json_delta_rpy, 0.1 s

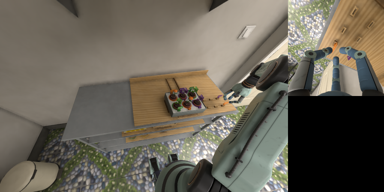R 352 -482 97, 0 1 -100, 100 -1 0, 23, tips 0 -20 147, 16 10 147, -17 10 147. Base. Camera 48 198 668, 60 -10 -79, -16 -99 0

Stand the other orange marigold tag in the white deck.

{"arm": {"position": {"x": -0.3, "y": -1.0, "z": -3.9}}}
